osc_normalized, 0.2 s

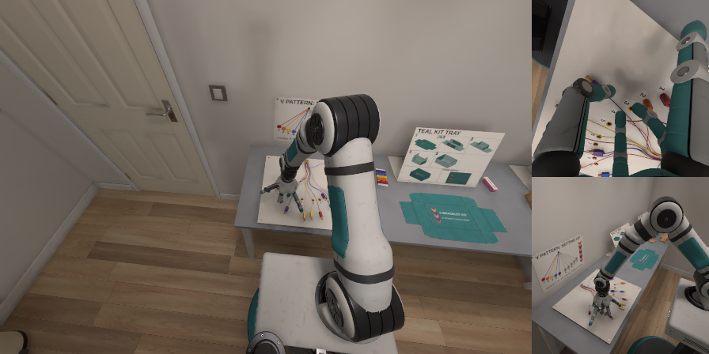R 501 152 873, -5 2 -100, 92 -38 -5, 35, tips 0 -25 146, 106 -34 135, 16 21 145, -14 20 146, -104 -34 137. Base. Camera 15 195 1703, 58 6 -81, 10 -100 0

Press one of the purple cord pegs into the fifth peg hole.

[-0.183, -0.079, -0.030, 0.021, 0.041, 0.059, 0.52, 0.000, 0.000, 0.000, 0.007, -0.004, -0.008, 0.000, 0.000, 0.000, 0.000, 0.000, 0.000, -0.021, -0.009, -0.020, 0.000, 0.000, 0.000]
